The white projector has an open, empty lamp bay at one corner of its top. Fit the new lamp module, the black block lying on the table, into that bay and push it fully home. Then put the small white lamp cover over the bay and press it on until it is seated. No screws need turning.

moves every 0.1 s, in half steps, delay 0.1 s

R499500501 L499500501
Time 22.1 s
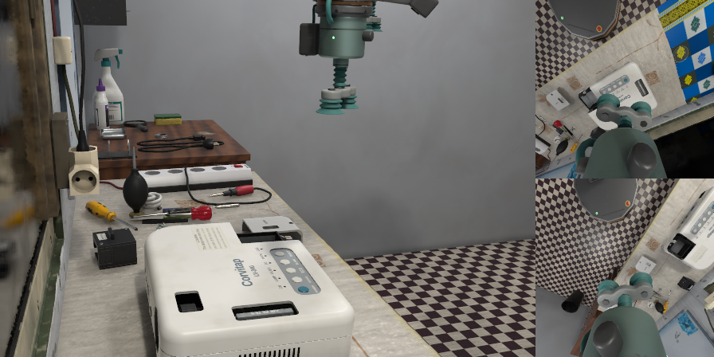C517 R547506506500600500453500412040e617452527 L523527410499600500454499411040e584446448

L493504507
L481514515
L462526530501496501500
L446536546501490501500
L435542555504484501500
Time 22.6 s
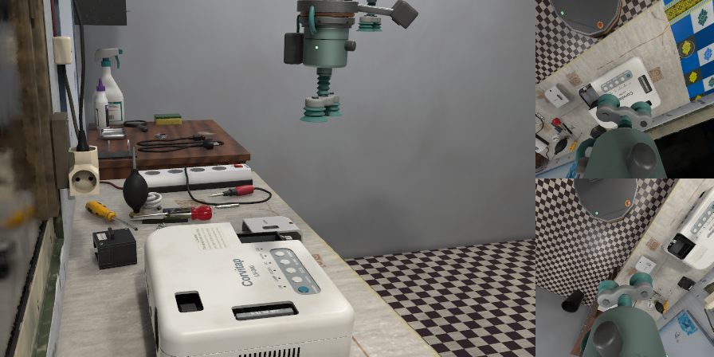C517 R546506506499600500453500412040e617452527 L517531415499600500456500410040e581447448

L431546559506480503500
L430548561507476504500
L430546561507476507500
L428546559507476507500
L428546559507476504500
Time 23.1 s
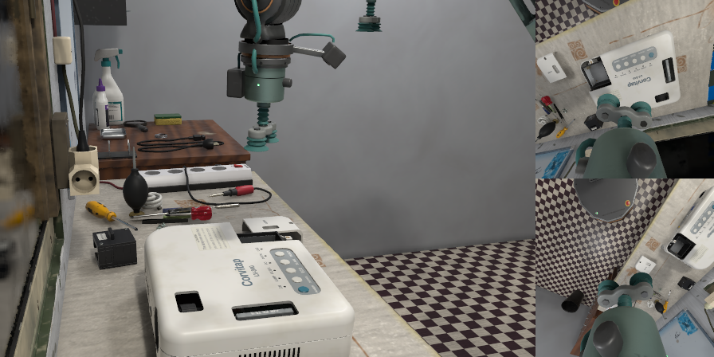C517 R546506506499600500453500412040e617452527 L498544431496600505474503404040e567453447

L427548561507476504500
L427548561509476505500
L430548561507474507500
L430548561506474505500
L427546561506476505500
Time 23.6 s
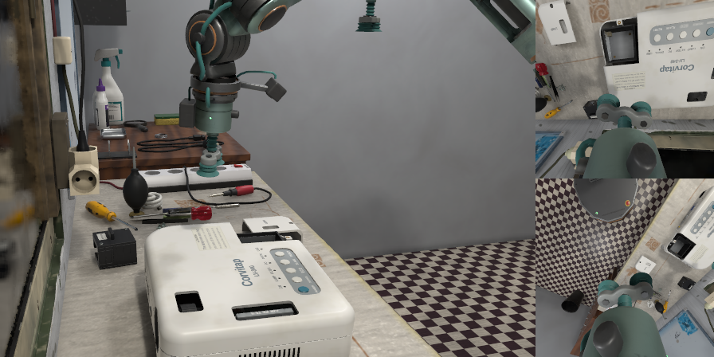C517 R546506506499600500453500412040e617452527 L479556447491599509496509400040e552463445

L425548559507476504500
L427548561509476505500
L428548559507476507500
L428548559506476505500
L428548559506478505500
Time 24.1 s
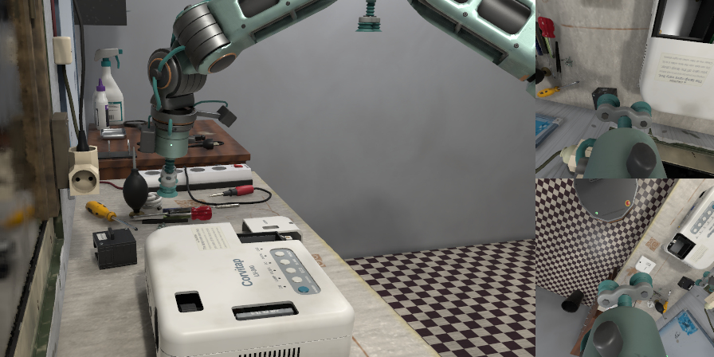C517 R546506506499600500453500412040e617452527 L459569463485598513518515403040e538480445

L431550556506482505500
L439554550504488504500
L457550536
L476540521
L488524511
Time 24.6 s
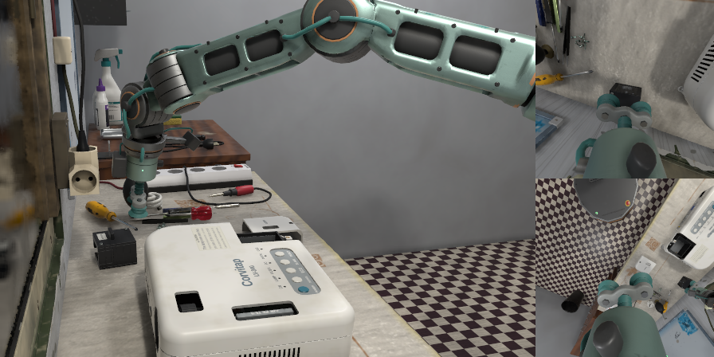C517 R546506506500600500453500412040e617452527 L444582476482597514528519406040e527504445

hold
L500502500
hold
hold
L499502501500498500460
L489512503
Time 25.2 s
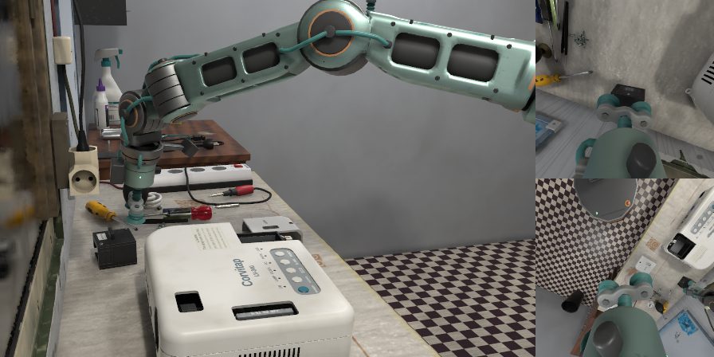C517 R546506506500600500453500412040e617452527 L444585476481597515528519406040e526509445

L479524503
L479530500
L484530499
L490524499
L496518499
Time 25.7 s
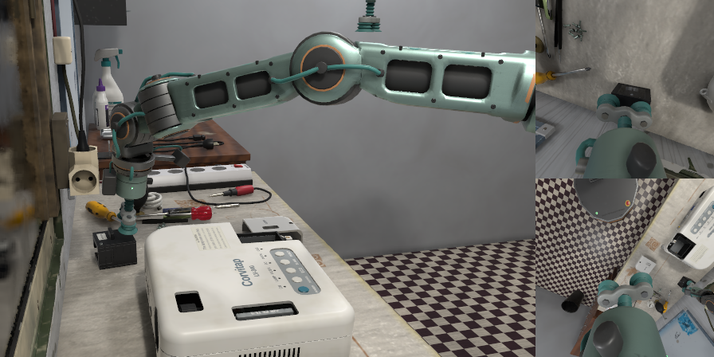C517 R546506506500600500453500412040e617452527 L439590477482597514529519406000e523520444

L496518502
L495518503
L496520502
L497518500e501530496
L500516500e500520497
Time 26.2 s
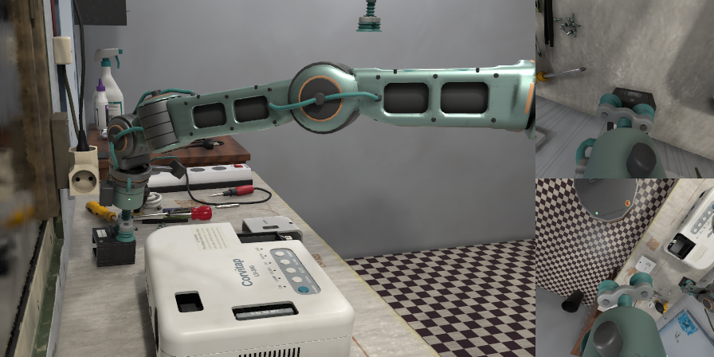C517 R546506506499600500453500412040e617452527 L438595477482597514529519406000e523529443

L500516500e500510494
hold
hold
hold
L501504501
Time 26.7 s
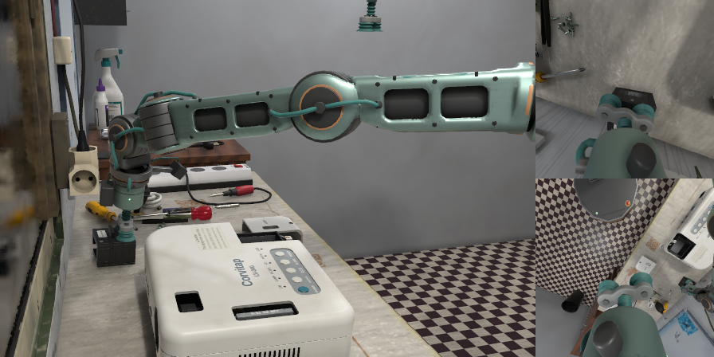C517 R547506507499600500453500412040e617451527 L438595477481597512529518406000e523532443

L506492503
L513478506
L522460509
L535442509
L540432509
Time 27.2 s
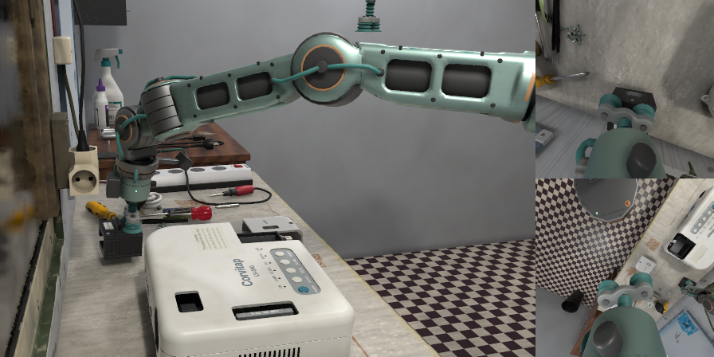C517 R546506506500600500453500412040e617452527 L441591478482597513529518406000e524520445

L536442505503500500500
L524462503
L511480502
hold
hold
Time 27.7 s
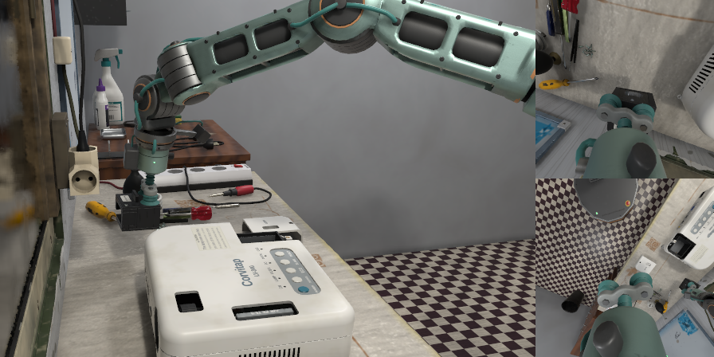C517 R546506506500600500453500412040e617451527 L449579480482597513530518406000e529501450

L500500500504500501500
hold
hold
L500482500503504503500
L503460500503512503500
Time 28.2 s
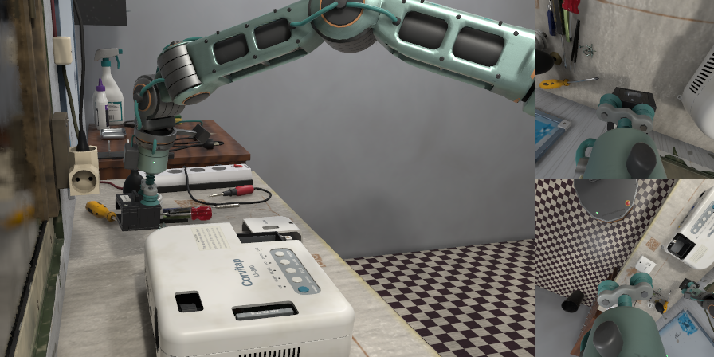C517 R546506506499600500453500412040e617451527 L449579480482597514530519406000e529500449

L512440495501528501500
L523430489501544501500
L537438479501554501500
L552454472500560500500
L563476468499562499500e527456508
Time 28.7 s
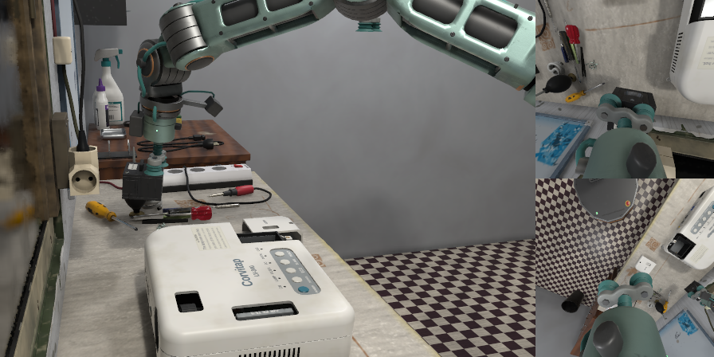C517 R546506506500600500453500412040e617451527 L455564476485597518496518402000e533489447

L569490468499564499500e529466518
L570500466499564499500e528470517
L569504465499562499500e528474517
L570506463499562499500e525480520
L572508465499564499500e524484524
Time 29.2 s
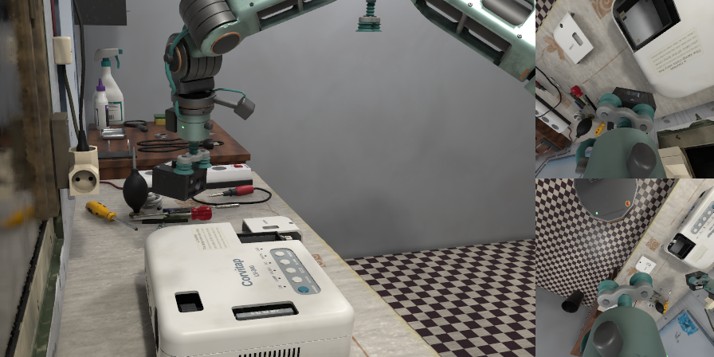C517 R546506506500600500453500412040e617452527 L473562467495598519443513419000e542479452

L572508465499564499500
L570506466499562499500
L572508465497562497500
L570510463497562497500
L572516462497552497500
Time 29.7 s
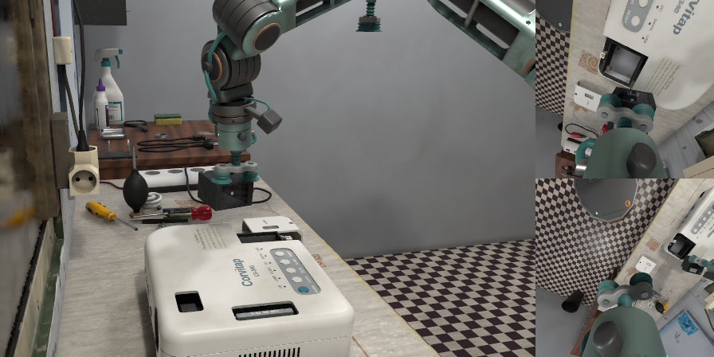C517 R546506506500600500453500412040e617451527 L491564458504599516408510462000e550475461

L569522465498538496500e524500527
L551526476498520496500e513494509
L529526486e503492494
L512518492e498494490
Le495498493
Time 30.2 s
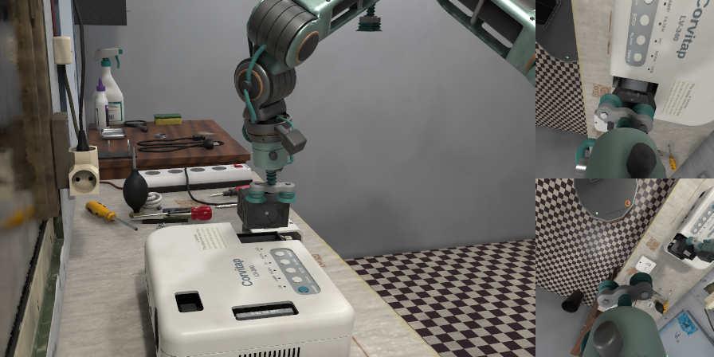C517 R546506506499600500453500412040e617451527 L504570451507599513402509483000e555474466

hold
L501498501
L501500501500502494500
hold
hold
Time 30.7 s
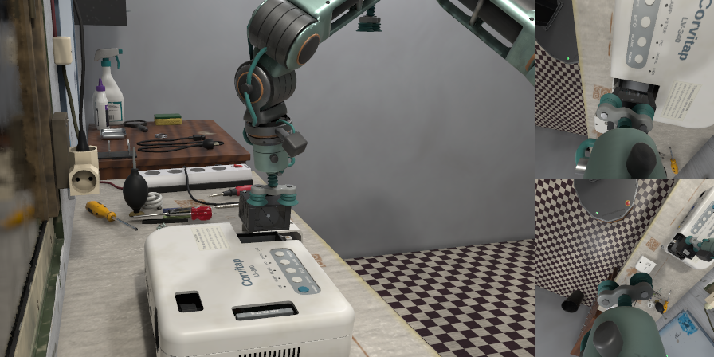C517 R546506506499600500453500412040e617451527 L504571451508599512402510484000e555474466

hold
L499514499498500496500e492500491
L497530497e486502485
L496540496498500496500e481512491
L496544499e482520500
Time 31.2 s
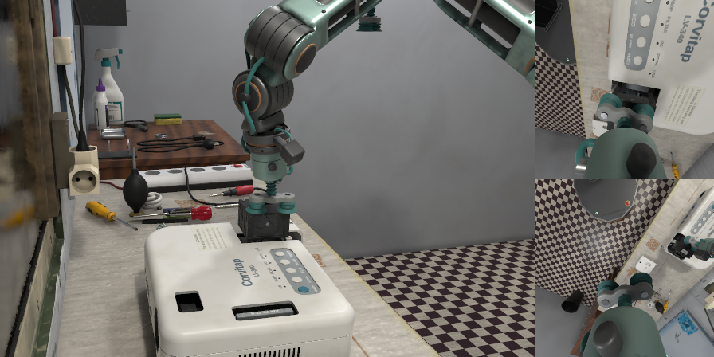C517 R546506507499600500453500412040e617452527 L504575451509599511402511483000e553474464

L499544501500500497500e482524502
L499540501e483524504
L499532501e485520502
L500528500e487516502
L500526500e489514501
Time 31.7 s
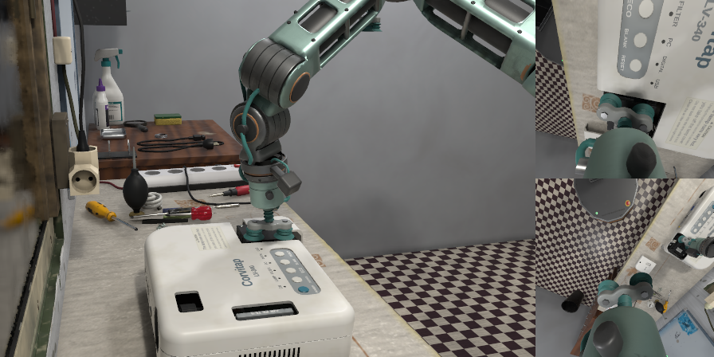C517 R546506506499600500453500412040e617452527 L503585451509599510402510483000e549481465

L499522501e490514499
L499512501e494506497
Le497500497
hold
hold
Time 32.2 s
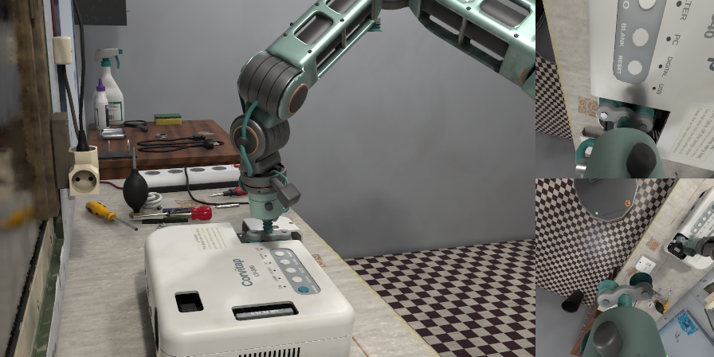C517 R546506506499600500453500412040e617452527 L503589451508599510402510483000e547484466

L500508500
L500516500
L500522500
L500530500
L499536501
L497538500
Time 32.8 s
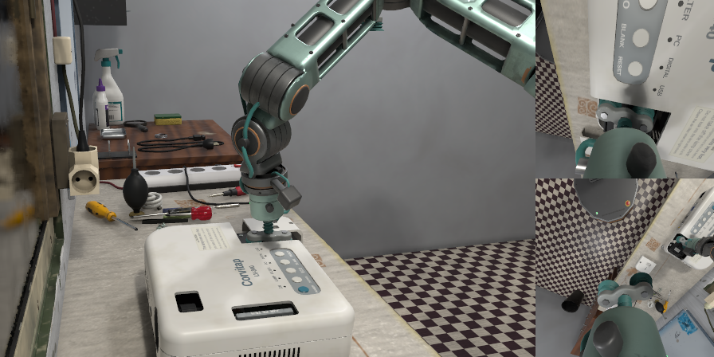C517 R547506506499600500453500412040e617451527 L503590451508599510402510483000e546484466

L497532500
hold
R493502499
hold
L496524499
L497516497
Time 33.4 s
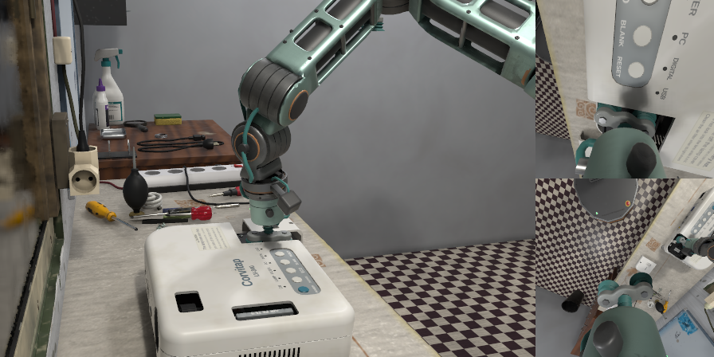C517 R548506507499600500453500412040e617452527 L503592452508599510402510483000e545486466

L497508497
R493502499 L497502497
L499498499
L499494499
hold
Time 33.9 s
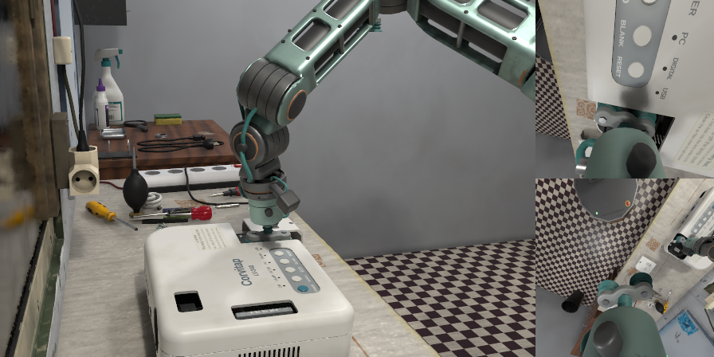C517 R547506507499600500453500412040e617452527 L503592452509599510402511483000e546485466

hold
L500494497500500500530
hold
hold
hold
L499502499
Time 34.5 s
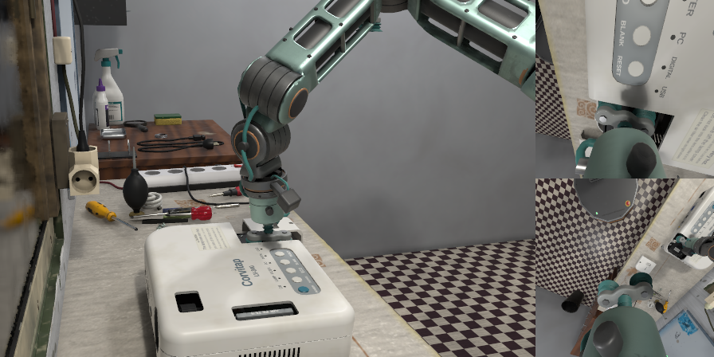C517 R547506507499600500453500412040e617452527 L503591452508599510402510483040e546484466

hold
hold
hold
L498482496
L499462499500498500500
L500450521499498501500
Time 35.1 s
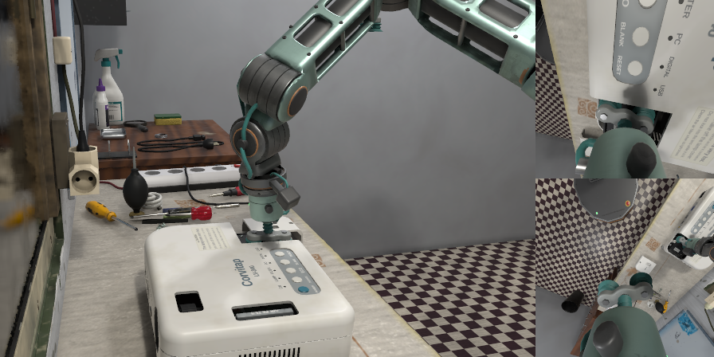C517 R546506507500600500453500412040e617452527 L503589451509599510402510483040e547483466

L503450548499498501500e534454498
L502472579495496503500e529458494
L499498601493492505500e521476497
L498512611493492505500e511492502
L498514611493492505500e505502507
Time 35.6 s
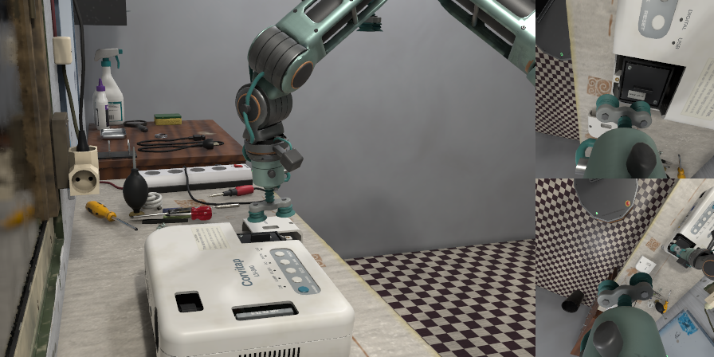C517 R547506506499600500453500412040e617452527 L503581467506600507402507479040e554474465

L498514613492492506500e501512514
L499516612492492506500e497524521
L499520606493492505500e491532522
L498526595496494504500e490540526
L500530567e493538526
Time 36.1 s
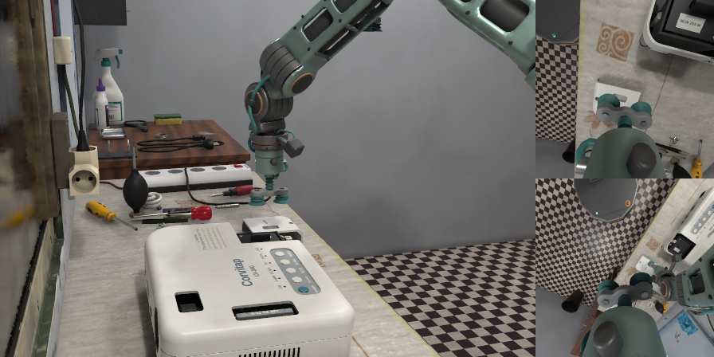C517 R547506507499600500453500412040e617452527 L502585496502600500404502471040e554479469

L501530535
L501518514
hold
L500500500500500500500
hold
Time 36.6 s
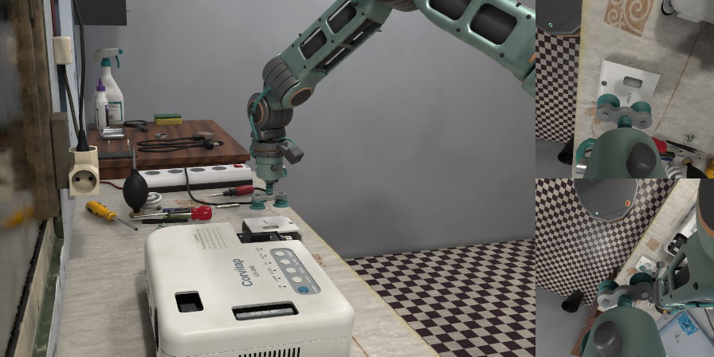C517 R546506506499600500453500412040e617451527 L502590506500600500405500470040e552485473

hold
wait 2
L496514499501500501460
L493530499
L494534497
L499530499
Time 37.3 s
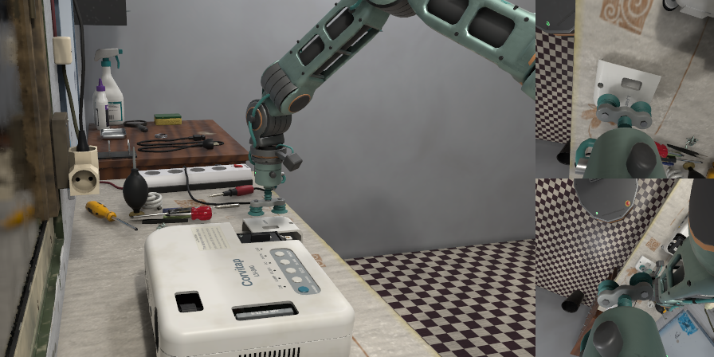C517 R547506506499600500453500412040e617451527 L501594506500600500405500470000e551488474

L501526499
L501520501
L501512501
hold
hold
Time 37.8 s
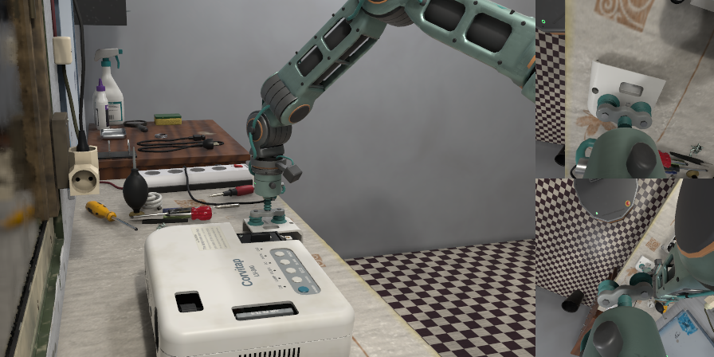C517 R547506506499600500453500412040e617451527 L501599506499600500405499470000e550491475

L500490500
L499472499
L498446487
L500430476
L500438470
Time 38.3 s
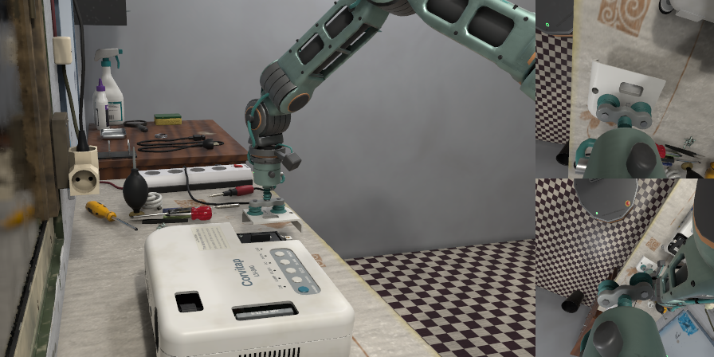C517 R546506507500600500453500412040e617452527 L501591504500600499405500470000e551487473

L499458475
L498480485
hold
hold
L500500500503500500500
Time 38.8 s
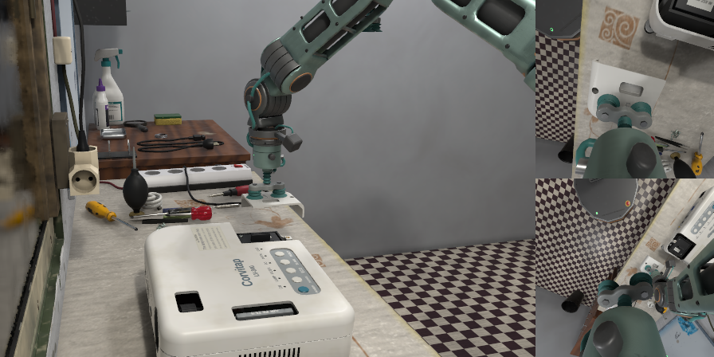C517 R546506506500600500453500412040e617451527 L501583500500600499405500470000e554479470

hold
L500498500
L500480497501500501500
L499460489
L498442466503500503500
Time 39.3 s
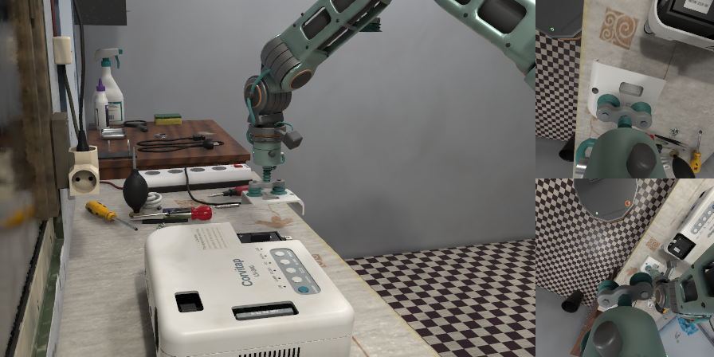C517 R546506507500600500453500412040e617451527 L501581499500600500405500470000e554478469

L497434441
L497444417506500503500
L496462402
L495474394503502503500
L495484394503502503500
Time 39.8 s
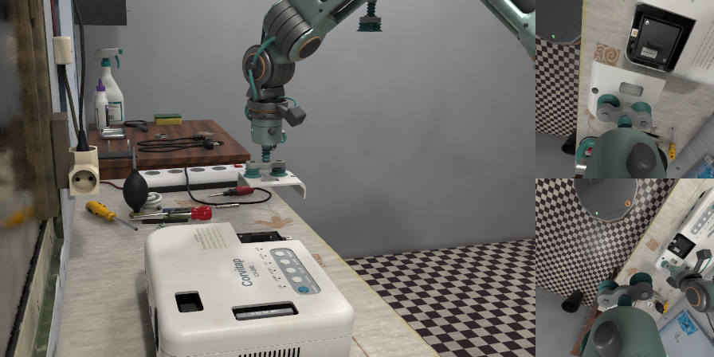C517 R547506506499600500453500412040e617451527 L500567479498600503405499470000e559465459

L496502402503500503500
L495522415503500503500
L495534445
L499534477
L500522494
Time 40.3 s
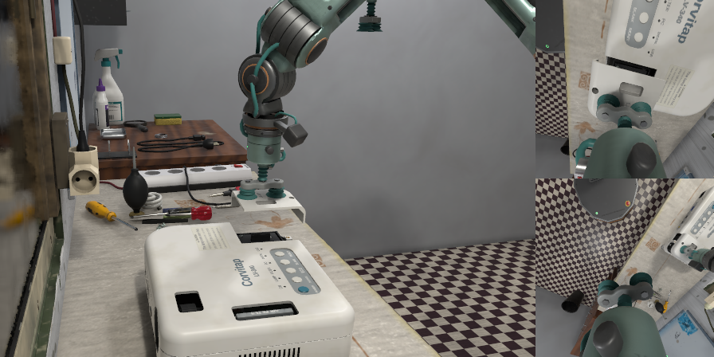C517 R546506506499600500453500412040e617451527 L499571458496600505404498471000e556461450

hold
hold
hold
L500500500
hold
